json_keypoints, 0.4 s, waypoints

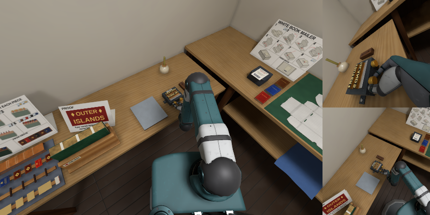R 596 41 35, 76 61 -23, 49 -77 -41, 13, tips 15 27 124, 15 67 126, 7 45 70. Base. Head -2 58. Camera 9 171 923, 53 -2 -85, -3 -100 0
{"arm": {"points": [504.9, -31.1, 62.8, 588.1, 54.4, 41.5, 604.4, 28.6, 27.8], "thumb": [14.6, 27.3, 124.2], "index": [14.8, 66.5, 125.5], "middle": [6.8, 45.1, 70.4]}, "base": [0.0, 0.0, 0.000], "head": [-0.034, 1.011]}

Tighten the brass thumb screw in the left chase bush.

{"arm": {"points": [504.8, -31.5, 62.9, 589.1, 52.2, 40.7, 603.5, 29.3, 28.8], "thumb": [-0.9, 31.0, 124.2], "index": [30.1, 62.8, 125.1], "middle": [6.7, 45.0, 69.9]}}
